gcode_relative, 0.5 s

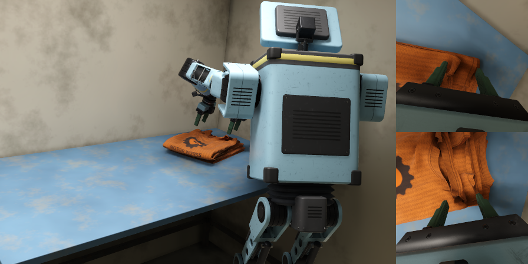R 524 120 920, 25 16 -96, 77 -64 9, 64. L 663 267 920, 30 20 -93, 75 -65 10, 65. Base. Camera -1379 599 1437, 95 -15 -27, -13 -99 8

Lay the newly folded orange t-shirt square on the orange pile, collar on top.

T1 G91 G1 X-15.8 Y13.8 Z-0.5 A1.3 B2.6 C-0.3 S66.7
T2 G91 G1 X-18.1 Y12.7 Z-1.2 A1.2 B2.4 C-0.1 S65.0
